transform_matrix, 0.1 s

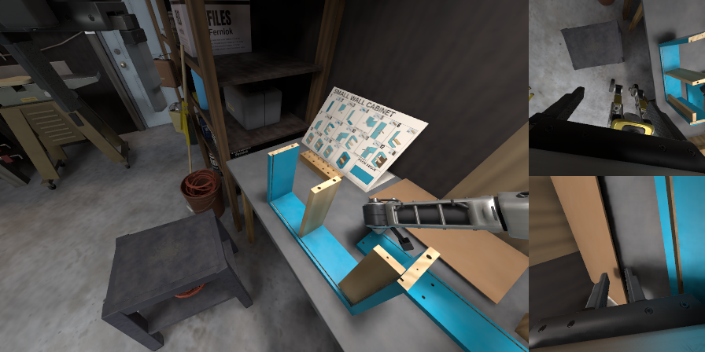R 454 -438 27, 37 -71 -60, -28 53 -80, 28. L 358 202 451, 1 -1 -100, 0 -100 1, 110. Base. Head 0 44. Camera 121 1 541, 72 0 -69, 0 -100 0
right matrix: -0.889 -0.276 0.367 0.454 -0.459 0.535 -0.710 -0.438 0.000 -0.799 -0.601 0.027; gripper: 0.028
left matrix: 1.000 0.003 0.013 0.358 0.003 -1.000 -0.005 0.202 0.013 0.005 -1.000 0.451; gripper: 0.110
base: 0.000 0.000 0.000
head: 0.000 0.769

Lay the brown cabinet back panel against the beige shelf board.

right matrix: -0.888 -0.278 0.366 0.457 -0.460 0.536 -0.708 -0.442 0.000 -0.797 -0.604 0.024; gripper: 0.029
left matrix: 1.000 0.003 0.011 0.359 0.003 -1.000 -0.004 0.201 0.011 0.004 -1.000 0.451
